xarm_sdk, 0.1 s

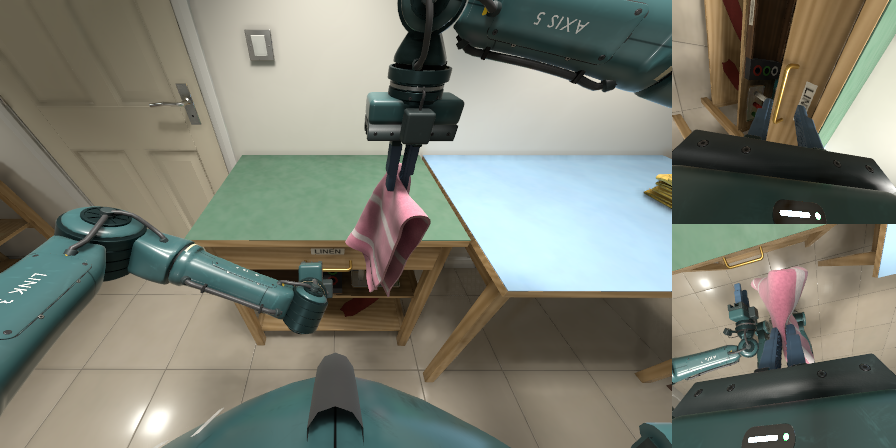R 431 -96 401, -1 0 -100, 0 -100 0, 9. L 471 52 95, 76 1 -65, 65 2 76, 32. Base. Head 0 41. Camera 113 0 592, 75 0 -66, 0 -100 0
right.set_servo_cartesian([431.3, -96.1, 400.5, -179.8, 0.4, -0.2])
right.set_gripper_position(67)
left.set_servo_cartesian([470.5, 52.3, 95.5, 130.3, 0.5, 91.1])
left.set_gripper_position(245)
base.move(0.0, 0.0, 0.0)
head.move(-0.1, 41.3)

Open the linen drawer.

right.set_servo_cartesian([431.3, -96.2, 400.7, -179.8, 0.4, -0.2])
right.set_gripper_position(36)
left.set_servo_cartesian([485.9, 52.3, 81.8, 129.4, 0.1, 90.4])
base.move(0.1, 0.0, 0.0)
